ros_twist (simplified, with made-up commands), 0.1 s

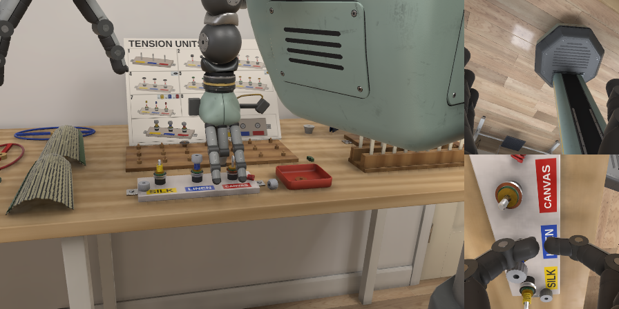R 455 -57 61, 0 1 -100, -92 39 0, 4, tips 0 -11 129, 23 102 129, 0 10 131, -23 101 130. L 360 245 282, 0 0 -100, 0 -100 0, 126, tips 0 76 145, 23 -74 147, 0 -74 147, -23 -74 147. Base. Camera -178 380 356, 76 -56 -34, -59 -81 2

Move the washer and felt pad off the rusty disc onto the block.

right_twist: {linear: {x: 0.006, y: -0.016, z: 0.066}, angular: {x: 0.00, y: 0.00, z: 0.00}}
right_gripper: {position: 0.012}
right_thumb: {thumb_x: 0.000, thumb_y: -0.036, thumb_z: -0.001}
right_index: {index_x: 0.000, index_y: 0.000, index_z: 0.000}
right_middle: {middle_x: 0.000, middle_y: 0.034, middle_z: 0.000}
right_ring: {ring_x: 0.000, ring_y: 0.000, ring_z: 0.000}
left_twist: {linear: {x: 0.000, y: 0.000, z: 0.000}, angular: {x: 0.00, y: 0.00, z: 0.00}}
left_gripper: {position: 0.126}
left_thumb: {thumb_x: 0.000, thumb_y: 0.000, thumb_z: 0.000}
left_index: {index_x: 0.000, index_y: 0.000, index_z: 0.000}
left_middle: {middle_x: 0.000, middle_y: 0.000, middle_z: 0.000}
left_ring: {ring_x: 0.000, ring_y: 0.000, ring_z: 0.000}
cmd_vel: {linear: {x: 0.000, y: 0.000}, angular: {z: 0.00}}
